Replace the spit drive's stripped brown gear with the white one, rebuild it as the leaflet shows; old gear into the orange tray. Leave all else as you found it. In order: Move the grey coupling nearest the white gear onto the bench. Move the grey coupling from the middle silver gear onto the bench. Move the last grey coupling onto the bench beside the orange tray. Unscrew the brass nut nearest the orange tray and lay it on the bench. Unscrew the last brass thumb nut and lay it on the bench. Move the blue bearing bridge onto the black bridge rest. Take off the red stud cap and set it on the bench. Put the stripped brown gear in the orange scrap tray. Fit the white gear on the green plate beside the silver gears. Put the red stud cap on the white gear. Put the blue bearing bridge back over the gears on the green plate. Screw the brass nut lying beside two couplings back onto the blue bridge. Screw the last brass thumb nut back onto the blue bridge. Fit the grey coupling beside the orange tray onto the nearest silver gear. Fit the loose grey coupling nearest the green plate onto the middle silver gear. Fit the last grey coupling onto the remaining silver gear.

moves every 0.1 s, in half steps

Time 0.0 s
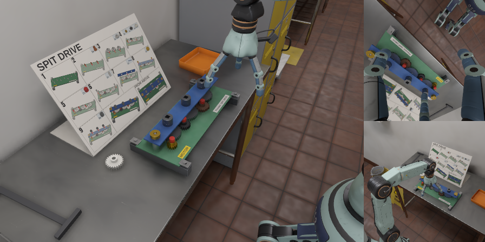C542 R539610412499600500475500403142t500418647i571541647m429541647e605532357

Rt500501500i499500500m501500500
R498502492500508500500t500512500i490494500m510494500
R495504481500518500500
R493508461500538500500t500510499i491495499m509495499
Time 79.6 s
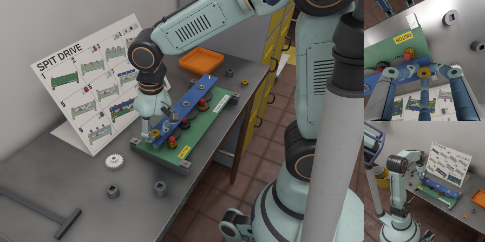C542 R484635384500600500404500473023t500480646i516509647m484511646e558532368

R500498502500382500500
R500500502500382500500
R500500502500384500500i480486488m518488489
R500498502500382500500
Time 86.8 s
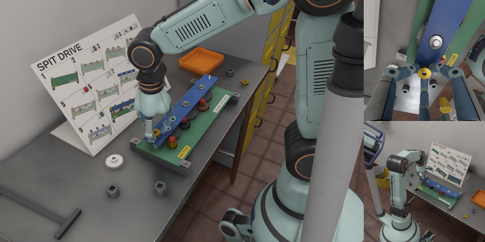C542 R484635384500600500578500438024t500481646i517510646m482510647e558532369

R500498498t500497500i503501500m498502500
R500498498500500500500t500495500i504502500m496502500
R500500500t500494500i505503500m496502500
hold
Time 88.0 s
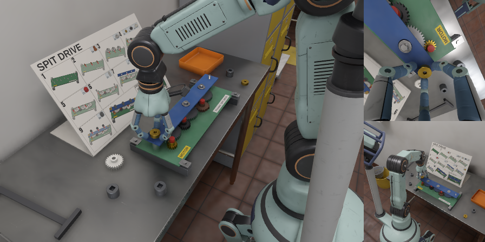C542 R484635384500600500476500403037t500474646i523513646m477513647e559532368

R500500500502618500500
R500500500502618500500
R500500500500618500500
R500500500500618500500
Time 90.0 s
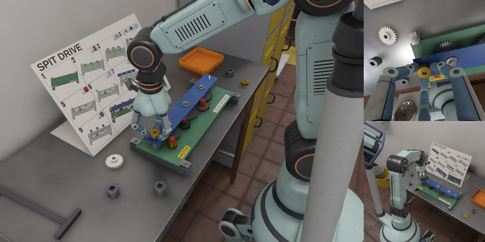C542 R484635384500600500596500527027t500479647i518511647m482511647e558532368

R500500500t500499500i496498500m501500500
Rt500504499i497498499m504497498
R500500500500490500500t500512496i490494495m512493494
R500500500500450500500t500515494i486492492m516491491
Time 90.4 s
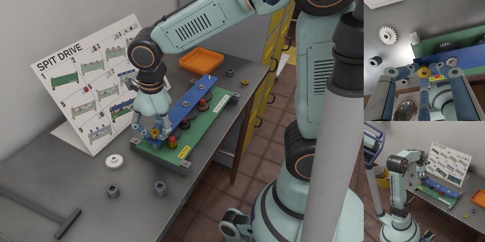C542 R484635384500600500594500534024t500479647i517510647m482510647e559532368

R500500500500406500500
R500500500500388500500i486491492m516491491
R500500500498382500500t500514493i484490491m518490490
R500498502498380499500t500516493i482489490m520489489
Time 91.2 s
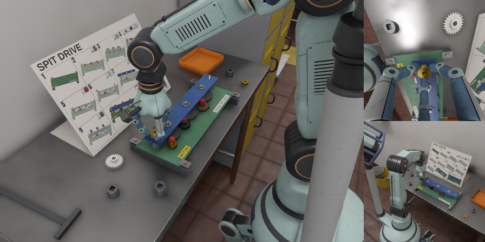C542 R484635384500600500451500587023t500480646i516510646m483509646e559532368

R500500502500382500500
R500498500500384500500
R500498500498382500500
R500500502498382500500
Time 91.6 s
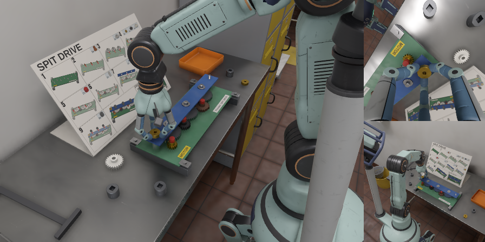C542 R484635384500600500402500517023t500480646i516510646m483509646e559532368

R500498502500382500500
R500498500500382500500
R498500500500382500500
R500500500500382500500
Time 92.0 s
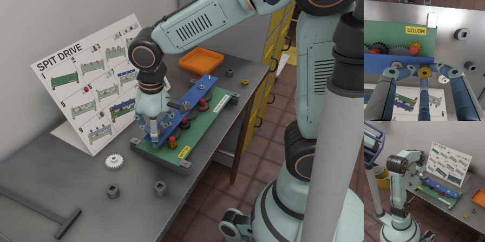C542 R484635384500600500424500435023t500480646i517510646m483509646e559532368

R500498500500380498500i481488488
R500498500500382498500
R500500500498384500500
R500500500498382500500
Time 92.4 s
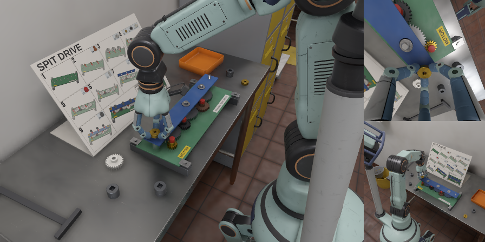C542 R484635384500600500503500400023t500480646i517509646m484510646e559532368

R500500500500382500500
R500498500500382500500
R500498500498390500500
R500500500498430500500
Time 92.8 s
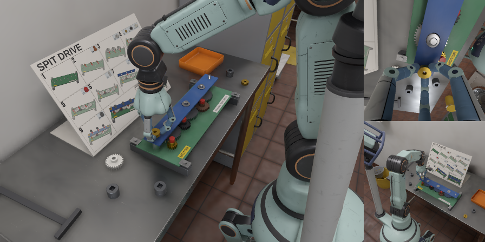C542 R484635384500600500575500434023t500480646i517509646m484510646e559532368

R500500500500476500500
Rt500514494i483492491m516489491
Rt500511495i486493493m513491493
R500498500
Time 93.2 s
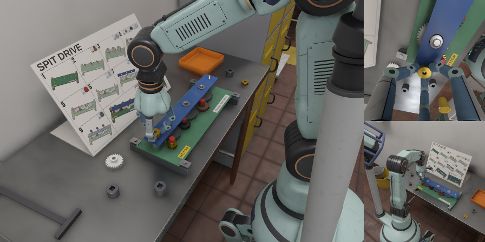C542 R484635384500600500578500438023t500480646i517509646m483510646e559532368

R500488500
R500476498500502500500i486493493
R496468493500508500500
R492472483500518500500t500513495i485492492m515490492
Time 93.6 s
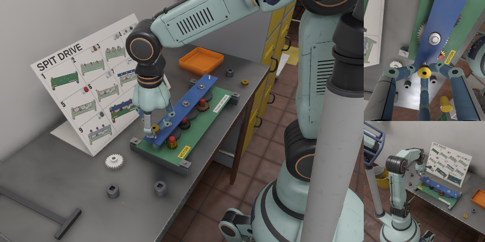C542 R483629383500600500576500434023t500480646i517509646m483510646e560531368

R481498463500532500500t500514494i483491491m517489491
R471530445500546500500t500516493i481490489m519488489
R464554434500556500500t500517492m520488488
R464566432500562500500
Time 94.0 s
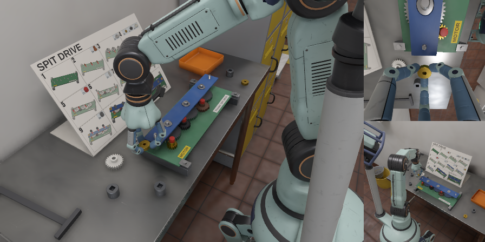C542 R477637371500600500547500412023t500481646i516510646m483510646e555533368

R470574439500562500500t500516492
R477574452500558500500
R487564470500542502500
R495548489499524502500
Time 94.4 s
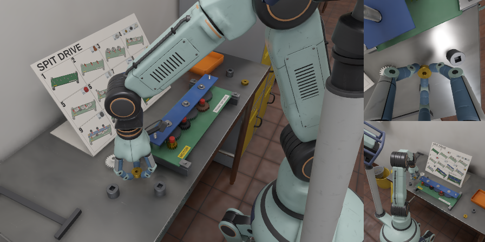C542 R472652362500600501512501401023t500481646i516510646m483510646e542537367

R500532498498512500500
R500524500t500512495i485492492m515490492
R500514500t500504499i495497498m505497498
Rt500499500i501500500m499501500
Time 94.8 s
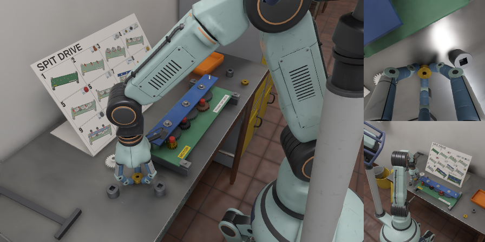C542 R472656362500600500509500400024t500480647i517510646m483510647e539539367

Rt500497500i503501500m497502500
Rt500495500i504502500m496502500
Rt500491500i508505500m492504500
Rt500493500i506504500m494503500
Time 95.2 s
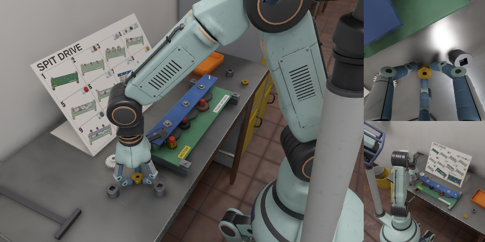C542 R472656362500600500509500400038t500473647i523513646m477513647e539539367

Rm494503500
hold
Rm499501500
hold
Rm501500500
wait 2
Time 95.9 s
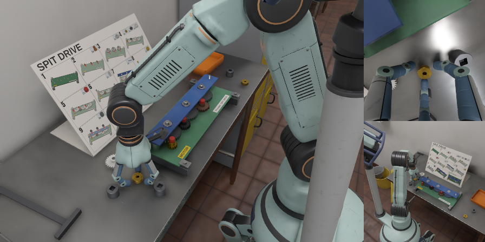C542 R472656362500600500509500400044t500470647i525515646m474515647e539539367

R500486500
R500468502500506500500t500494500i506503500m495503500
R502442508500532502500t500482500i516509500m485509500
R508422517500558500500t500476500i521512500m479512500
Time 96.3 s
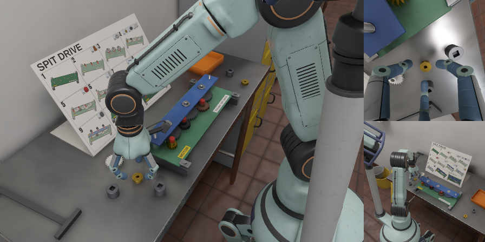C542 R473647363499600500493500400064t500459647i534520647m466520647e543537367

R518414535500572500500
R527418555502580500500
R536436574501582498500
R543454589500582498500
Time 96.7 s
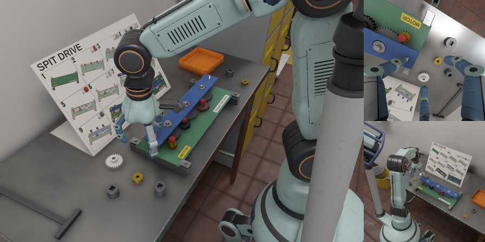C542 R479631376500600500438500422092t500447647i547527646m453527647e556532368

R547472596500582500500t500496500
R550484599502582500500t500499500
R550494599501582498500
R548498600501582498500
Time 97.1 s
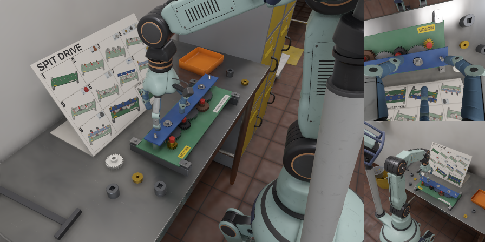C542 R490627398500600499404499474093t500445647i547527646m453527647e563531367

R548500600501582498500
R550502599502580500500
R546510594504576499500
R541516581503568497500
